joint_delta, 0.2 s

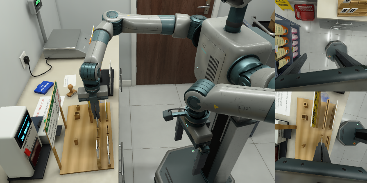R joints 95 18 -104 87 -85 77 -15, 646 -51 133, 0 0 -100, -99 13 0, 3. L joints -18 122 23 138 112 -70 55, 385 354 284, 0 0 -100, 0 -100 0, 128. Torso joints 820. Base. Camera 674 746 937, -22 -73 -64, -96 27 1

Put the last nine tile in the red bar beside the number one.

R528504507507523517499497 L500499499501498501501500 T501 B500500500
